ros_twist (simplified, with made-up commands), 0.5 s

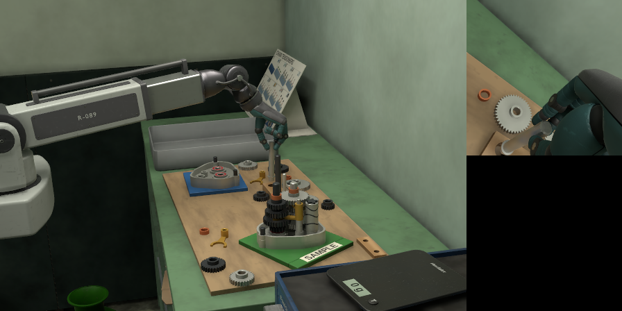R 745 139 152, -3 0 -100, 100 0 -3, 9, tips 15 36 122, 23 61 123, 6 58 122, -8 28 68, -16 30 59. Base. Camera 305 -1556 695, 18 93 -31, 98 -20 -4

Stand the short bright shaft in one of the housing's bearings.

twist: {linear: {x: -0.140, y: 0.098, z: 0.075}, angular: {x: 0.00, y: 0.01, z: -0.22}}
gripper: {position: 0.000}
thumb: {thumb_x: 0.002, thumb_y: 0.012, thumb_z: -0.004}
index: {index_x: 0.000, index_y: -0.007, index_z: -0.002}
middle: {middle_x: -0.001, middle_y: -0.005, middle_z: -0.002}
ring: {ring_x: 0.000, ring_y: 0.003, ring_z: -0.005}
little: {little_x: 0.000, little_y: 0.000, little_z: 0.000}
cmd_vel: {linear: {x: 0.000, y: 0.000}, angular: {z: 0.000}}
